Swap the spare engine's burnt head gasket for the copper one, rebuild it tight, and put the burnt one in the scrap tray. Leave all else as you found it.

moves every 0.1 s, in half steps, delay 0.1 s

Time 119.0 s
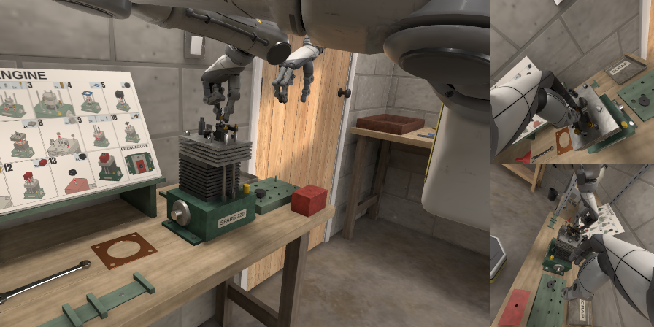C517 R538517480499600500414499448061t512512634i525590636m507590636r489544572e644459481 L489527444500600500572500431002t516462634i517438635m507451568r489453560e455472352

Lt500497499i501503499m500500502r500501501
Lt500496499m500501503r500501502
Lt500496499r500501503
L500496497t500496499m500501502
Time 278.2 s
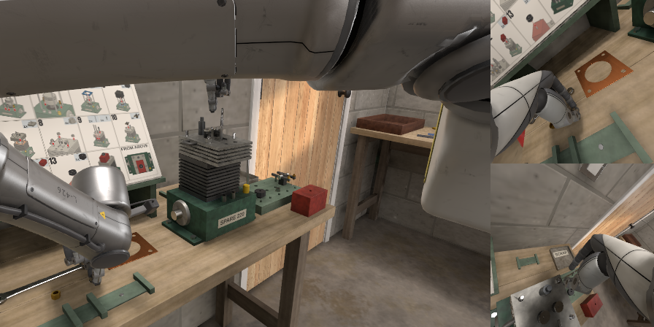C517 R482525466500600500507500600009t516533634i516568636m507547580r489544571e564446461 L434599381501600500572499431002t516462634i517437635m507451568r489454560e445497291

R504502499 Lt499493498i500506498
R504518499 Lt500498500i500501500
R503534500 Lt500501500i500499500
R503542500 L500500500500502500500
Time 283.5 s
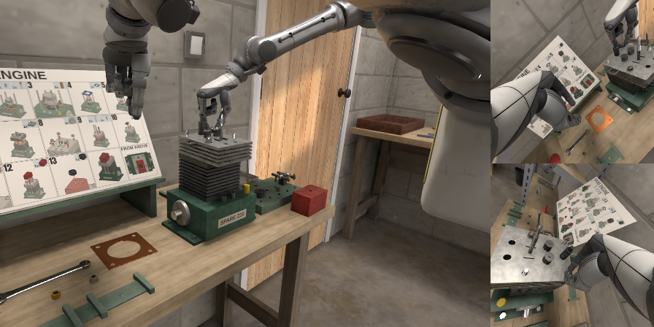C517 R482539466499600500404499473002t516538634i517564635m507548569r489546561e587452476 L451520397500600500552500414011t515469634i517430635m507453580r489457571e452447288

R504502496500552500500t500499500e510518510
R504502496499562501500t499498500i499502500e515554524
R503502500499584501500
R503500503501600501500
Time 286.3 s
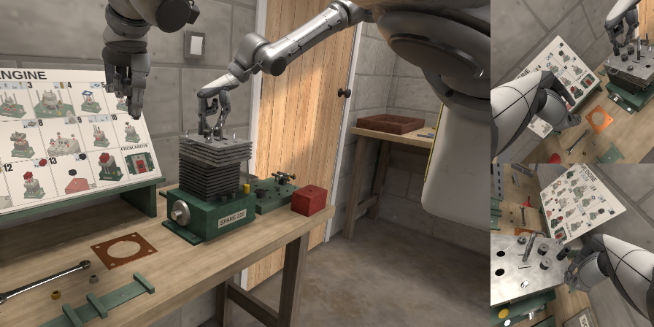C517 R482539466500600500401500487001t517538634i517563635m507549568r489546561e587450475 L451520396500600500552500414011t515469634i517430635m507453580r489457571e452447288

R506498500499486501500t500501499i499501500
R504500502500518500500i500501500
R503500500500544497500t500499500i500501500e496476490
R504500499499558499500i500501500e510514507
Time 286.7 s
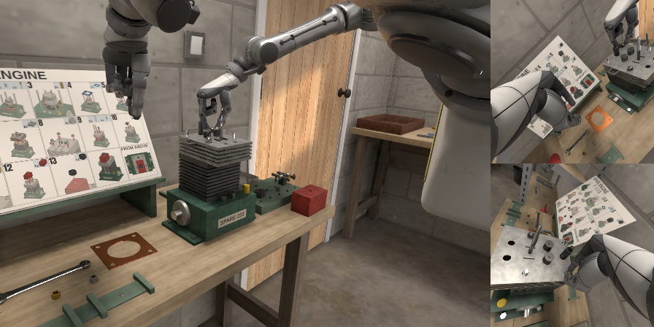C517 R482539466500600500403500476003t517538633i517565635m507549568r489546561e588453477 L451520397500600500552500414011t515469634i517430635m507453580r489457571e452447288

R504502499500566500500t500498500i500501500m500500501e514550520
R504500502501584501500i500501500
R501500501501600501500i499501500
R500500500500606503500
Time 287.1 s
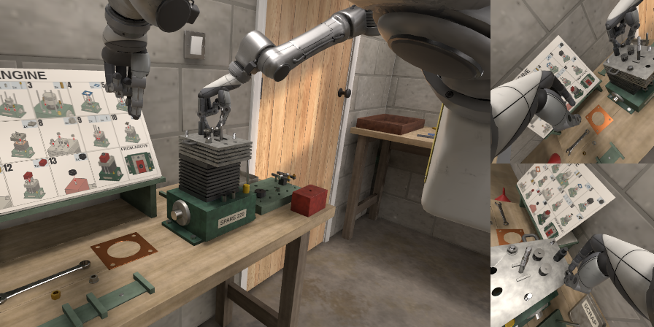C517 R482539466501600500403501524005t516536633i517567635m507548569r489547561e589459479 L451520397500600500552500414011t515469634i517430635m507453580r489457571e452447288

R499498499501606501500e430506473
R500498497503606500500
R501498499501606499500r500499501e407500451
R501498499501606499500t500499501i500501500m500498504r500498505
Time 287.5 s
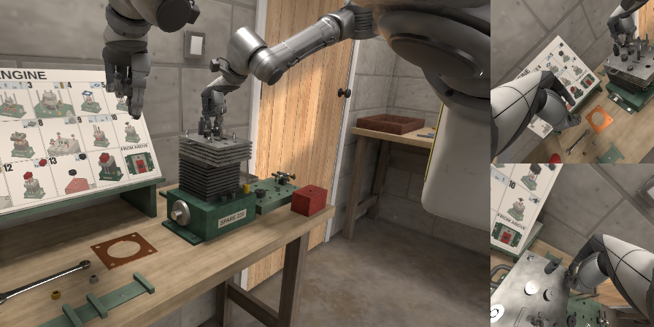C517 R482539466499600499446501584006t516536633i517567635m507549569r489547561e577461475 L451520397500600500552500414011t515469634i517430635m507453580r489457571e452447288

R501498499503594497500t499497501m500499512r500497510
R503498497503552497500t500502500i501496499m500499510
Rt500507498i501491498m500501503r500500502
R504498502501504499500t500506498i501492498m500500497r500501497
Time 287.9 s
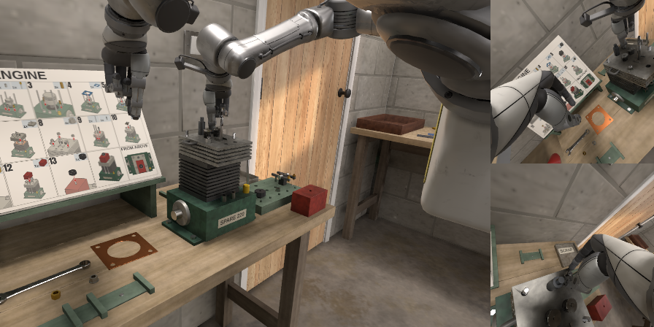C517 R482539466500600499504501600007t516534634i517568635m507547579r489543570e564462467 L451520396500600500552500414011t515469634i517430635m507453580r489457571e452447288

R503498500500504500500t500505499r500500497
R501498499500500500500t500505499m500500497r500500497
R503498500501482501500t500506499i500495499m500500497r500501497e508496506
R503498500501444501500t500508498i501493498m500500497
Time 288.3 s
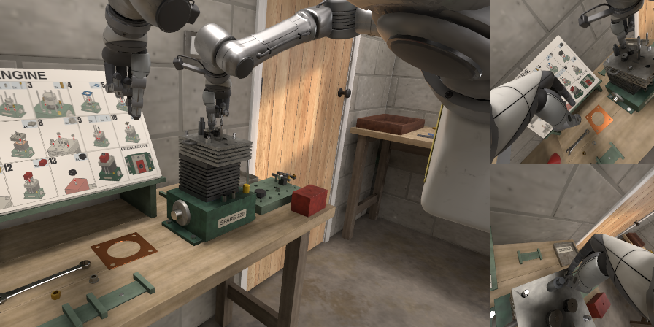C517 R482539466500600500505500600003t516536634i517564634m507547576r489544567e563463466 L451520397500600500552500414011t515469634i517430635m507453580r489457571e452447288

R503498500500412500500t500509497i501491497m500500497r500501497
R504500502499398501500t501510497i502490497m500500497r500501497e581500547
R507498502499394501500t500509497m500500497
R506498500499394501500t500509498m500500497r500501498
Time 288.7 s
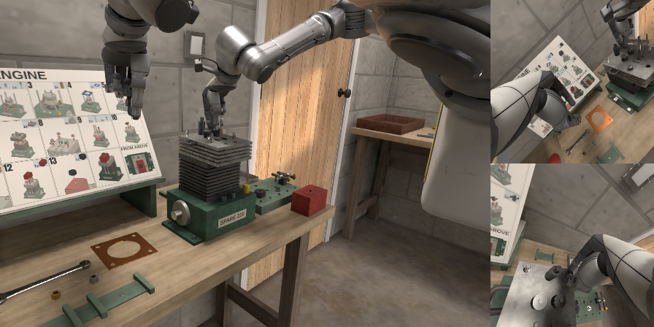C517 R482539466501600500453500588001t516537633i517562634m507547572r489545562e575461473 L451520397500600501552500414011t515469634i517430635m507453580r489457571e452447288

R503498500499396501500t500508498m500501498e569500529
R504500499499396501500t500508498i501491497m499501498
R504500499499400501500t500508498e527472502
R504500502496416501500t500507498
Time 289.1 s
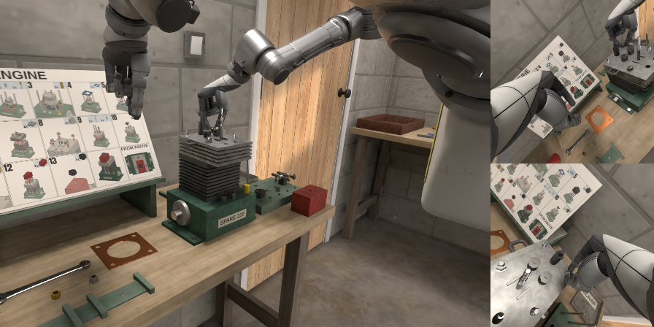C517 R482539466501600501405501531001t517539633i517563635m507548568r489546561e588460479 L451520397500600500552500414011t515469634i517430635m507453580r489457571e452447288

R503500503497432503500t500507498
R501500501499440501500t500507498e491520503
R503498500499458501500t500507498
R504498499497480500500t500507498
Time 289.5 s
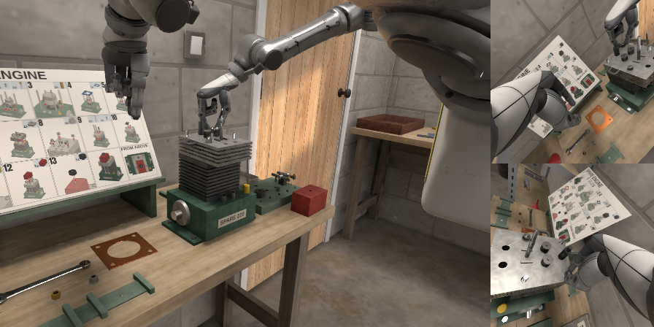C517 R482539466500600501403500477001t517539634i517563635m507548568r489546561e589456478 L451520396500600501552500414011t515469634i517430635m507453580r489457571e452447288

Rt500507498
R504500499500500500500t500507498
Rt500507498
Rt500507498
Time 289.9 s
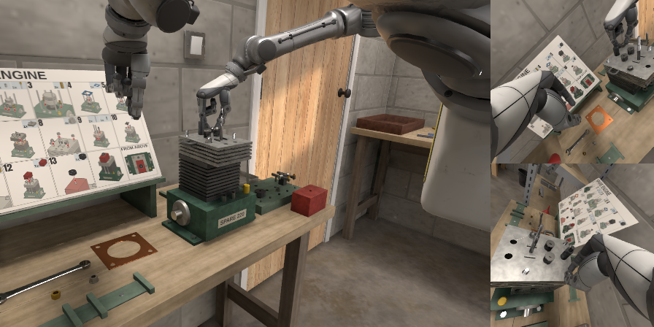C517 R482539466500600500405500469001t517539634i517563635m507548568r489546561e589459479 L451520397500600500552500414011t515469634i517430635m507453580r489457571e452447288

Rt500506498
R503498500500502500500t500503499i501496499
R503498500500506500500t500499500i500501500
R503500500500526500500
R504500499500548500500t500499500e503488497
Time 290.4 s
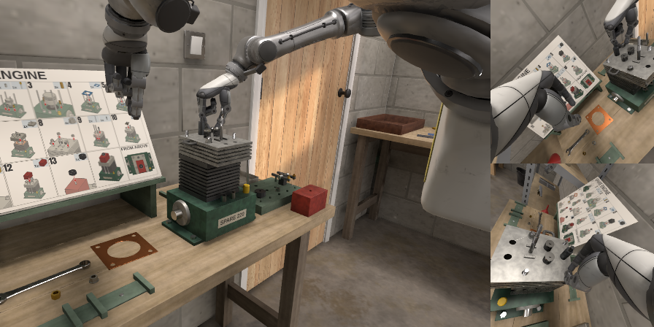C517 R482539466500600500404500471002t517538634i517564635m507548568r489546561e589458479 L451520397500600500552500414011t515469634i517430635m507453580r489457571e452447288

R506500497500560500500t500499500i500501500e511528512
R504500499500574500500t500499500i500501500e508556517
R503500500500590500500t500499500
R501500501501602501500i499500500
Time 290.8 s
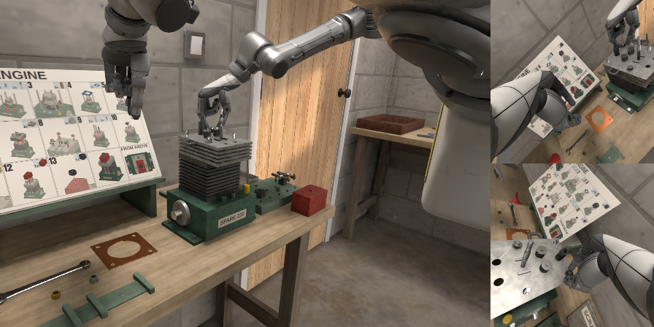C517 R482539466501600500401501512004t516537634i517566635m507548568r489546561e591461480 L451520396500600501552500414011t515469634i517430635m507453580r489457571e452447288

R500500500501606501500e440514480
R500498497503606500500
R500498497503606500500i500499500
R500498497501606499500e408504452
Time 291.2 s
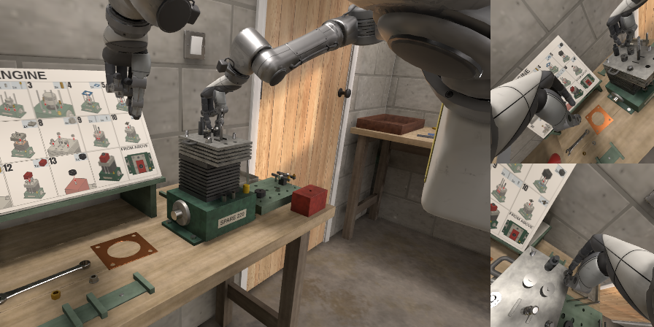C517 R482539466500600499436501577005t516536634i517567635m507548568r489546561e581465477 L451520397500600500552500414011t515469634i517430635m507453580r489457571e452447288

R500498497501606499500e404496442
R502498496503580497500t500499500i500498500m500499513r500497511
Ri500496500e460500472
hold
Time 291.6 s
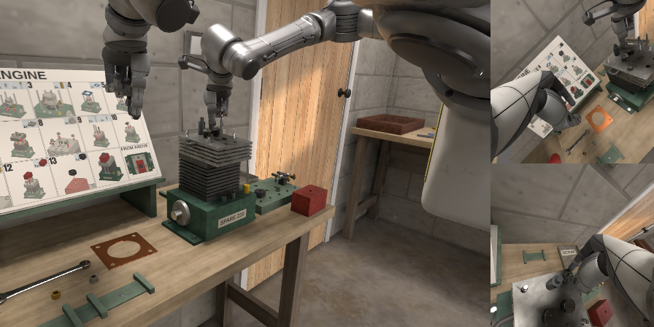C517 R482539466499600499501501600005t516535634i517566635m507547571r489545563e565465468 L451520397500600500552500414011t515469634i517430635m507453580r489457571e452447288

R506500500500504497500i501495500
Rt500499500i501495500
R501500499500496500500t500502500i500498499
R501500499500470500500t501507498i501494497m500500498r500500498
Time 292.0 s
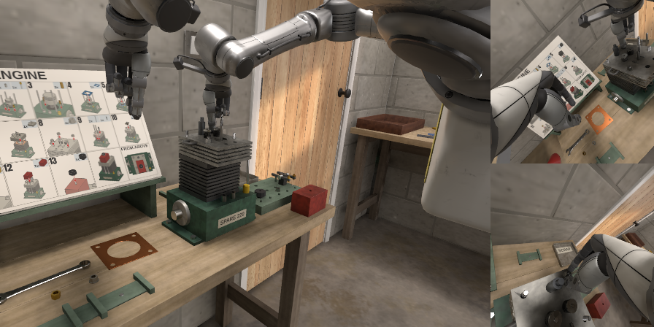C517 R482539466500600500506500600004t516534634i517562636m507547580r489543571e563464467 L451520397500600500552500414011t515469634i517430635m507453580r489457571e452447288

R501500499500432500500t501511497i502490496m500500496r500500497e550494532
R504500499499406501500t501509497i502489496r500500497
R504498499499396501500t500509498m500500497r500500497
R504498499499394501500t500508498m500500497r500500497e581506542
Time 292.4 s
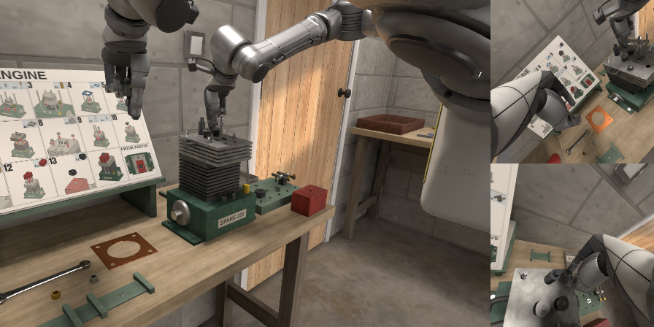C517 R482539466500600501465500594001t516537633i518562635m507547577r489543569e572463472 L451520397500600501552500414011t515469634i517430635m507453580r489457571e452447288

R504498499499394501500t500508498m500500497r500500497
R504500499499396501500t500508498m500500497r500500497e564496524
R506500497497394500500t500507498m500500497r500501497
R504500499497402500500t500507498m500500497r500501497e514460495
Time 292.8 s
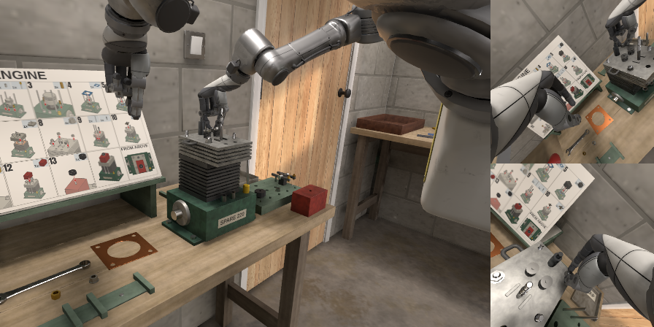C517 R482539466501600501410500543001t516537633i517562635m507548574r489543565e587462479 L451520397500600500552500414011t515469634i517430635m507453580r489457571e452447288

R504500502497420503500t500506498m500500497
R504500502497432503500t500506498m500500497r500501498e492500497
R504500499499446501500t500504499i501493498m500500499r500501499e494538508
Rt500501500i500499500m500500501r500500501
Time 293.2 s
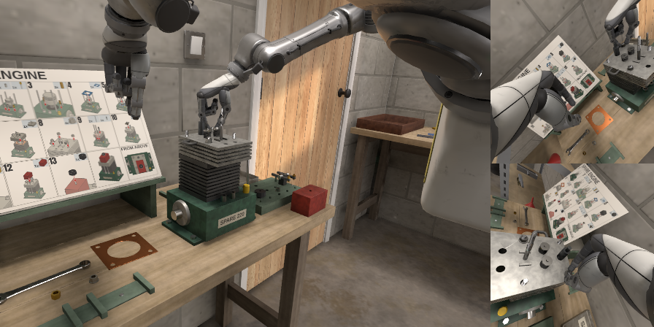C517 R482539466500600501402500482001t517538633i517563635m507548570r489545562e589457479 L451520396500600501552500414011t515469634i517430635m507453580r489457571e452447288

R506498500499508499500t500500499i500501500m500500502
R506500500499540499500t500499500i500501500e500488497
R504502499499560499500e506516506
R503502497500572500500t500498500i500500499e508550514
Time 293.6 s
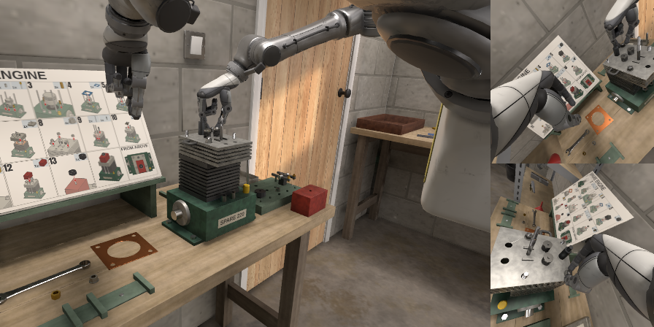C517 R482539466500600500402500482003t516537633i517565636m507548571r489545562e590458479 L451520397500600500552500414011t515469634i517430635m507453580r489457571e452447288

R503500500500588500500t500499500i500501499
R501500501501600501500
R501500501501606501500i499500500
R500498497501606501500i499499500
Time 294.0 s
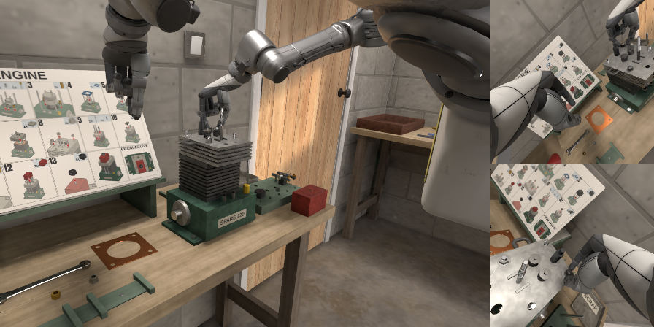C517 R482539466501600499409501542005t516536633i517567635m507548571r489545562e589466481 L451520397500600500552500414011t515469634i517430635m507453580r489457571e452447288

R500498497501606501500i499500500m500500501r500499501e415502462
R499498499503608500500t500499500i500501500m500500502r500499503
R500498500501608499500m500500502e404496445
R501498499501592499500t500499501i500499500m500499508r500500508
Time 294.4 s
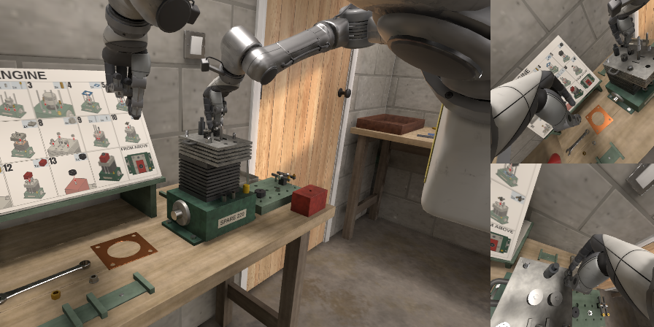C517 R482539466499600499464501593006t516535633i517567635m507548572r489544564e574468475 L451520397500600500552500414011t515469634i517430635m507453580r489457571e452447288

R503496497503550497500t500498501i499500500e451494466
Rt500503500i500496499m500500504r500500503
R503498500503504500500t500506498i501492498m500501498r500500498
R503498500501504501500t500506498m500500496r500500497
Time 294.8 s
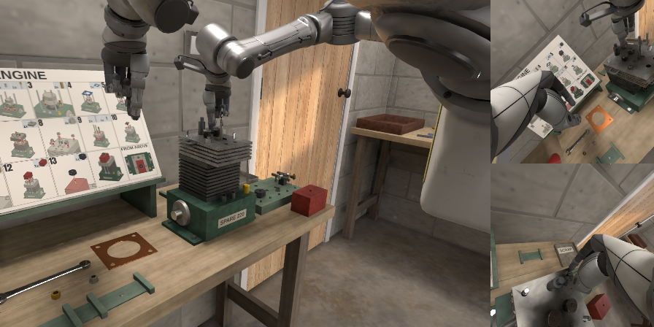C517 R482539466500600499504501600007t516534634i516568635m507547579r489544571e564466468 L451520397500600500552500414011t515469634i517430635m507453580r489457571e452447288

R503498500500500500500t500505499r500500497
R501498501500484500500t500505499m500500497r500500497
R501498501500446500500t500506499i501496499m500500497r500500497
R503498500500412500500t500506499i501495499m500500497r500500497
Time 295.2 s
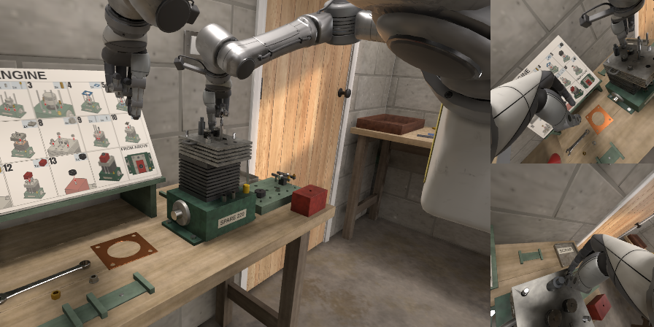C517 R482539466500600500501500600003t516536634i517564634m507547575r489544567e565466468 L451520396500600500552500414011t515469634i517430635m507453580r489457571e452447288

R506498500500396500500t500507498i501494498m500500497r500501497e578498545
R507498502499394501500t501508497i501494498m500500497r500501497
R506498500499394501500t501509497i501493498m500500497e578502536
R503498500497396503500t500508498m500501497r500501498
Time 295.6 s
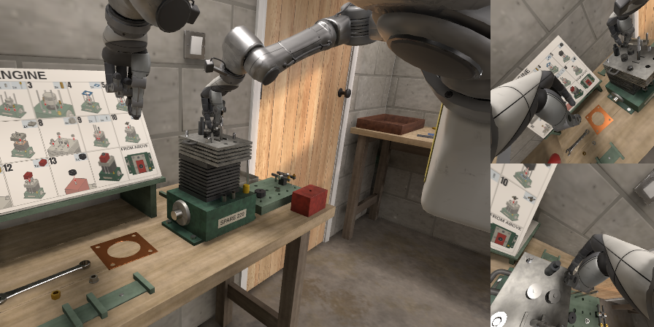C517 R482539466501600500437501577001t517538633i517563634m507547571r489545563e580466477 L451520397500600501552500414011t515469634i517430635m507453580r489457571e452447288

R503498500497398503500t500507498i501491497e552490517
R506500500497400503500t500508498r500501499
R504500502499412501500t500508498e503462492
R504498502499426501500t500507498r500501499
